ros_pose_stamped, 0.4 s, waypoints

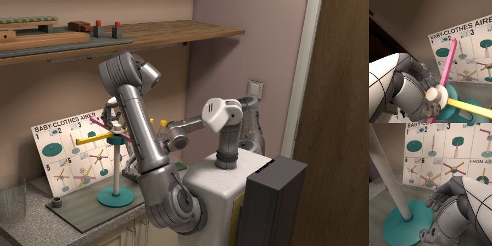R 545 -145 92, -6 67 -74, 100 10 0, 45, tips 14 20 134, 26 81 135, 6 82 135, -11 44 70. L 562 -57 328, 0 0 -100, -81 -58 0, 34, tips 14 -25 134, 26 -76 135, 7 -76 135, -11 -43 71. Base. Camera -482 1005 922, 53 -77 -36, -80 -59 8
right_pose: {position: {x: 0.5454, y: -0.1451, z: 0.0916}, orientation: {x: -0.626, y: -0.692, z: -0.242, w: 0.265}}
right_gripper: {position: 0.0453}
right_thumb: {thumb_x: 0.0136, thumb_y: 0.0200, thumb_z: 0.1337}
right_index: {index_x: 0.0262, index_y: 0.0814, index_z: 0.1351}
right_middle: {middle_x: 0.0062, middle_y: 0.0816, middle_z: 0.1349}
right_ring: {ring_x: -0.0111, ring_y: 0.0439, ring_z: 0.0696}
left_pose: {position: {x: 0.5617, y: -0.0566, z: 0.3281}, orientation: {x: -0.889, y: 0.458, z: -0.001, w: 0.001}}
left_gripper: {position: 0.0343}
left_thumb: {thumb_x: 0.0145, thumb_y: -0.0255, thumb_z: 0.1337}
left_index: {index_x: 0.0261, index_y: -0.0762, index_z: 0.1351}
left_middle: {middle_x: 0.0071, middle_y: -0.0758, middle_z: 0.1353}
left_ring: {ring_x: -0.0106, ring_y: -0.0431, ring_z: 0.0711}
base: {forward: 0.0000, left: 0.0000, turn_left: 0.000}

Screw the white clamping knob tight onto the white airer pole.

right_pose: {position: {x: 0.5325, y: -0.1646, z: 0.0996}, orientation: {x: -0.628, y: -0.694, z: -0.237, w: 0.261}}
right_gripper: {position: 0.0458}
right_thumb: {thumb_x: 0.0136, thumb_y: 0.0198, thumb_z: 0.1337}
right_index: {index_x: 0.0261, index_y: 0.0816, index_z: 0.1351}
right_middle: {middle_x: 0.0072, middle_y: 0.0816, middle_z: 0.1349}
right_ring: {ring_x: -0.0111, ring_y: 0.0437, ring_z: 0.0713}
left_pose: {position: {x: 0.5618, y: -0.0554, z: 0.3285}, orientation: {x: -0.888, y: 0.460, z: -0.001, w: 0.001}}
left_gripper: {position: 0.0345}
left_thumb: {thumb_x: 0.0146, thumb_y: -0.0247, thumb_z: 0.1335}
left_middle: {middle_x: 0.0071, middle_y: -0.0754, middle_z: 0.1357}
left_ring: {ring_x: -0.0106, ring_y: -0.0431, ring_z: 0.0712}
base: {forward: -0.0001, left: -0.0001, turn_left: 0.000}
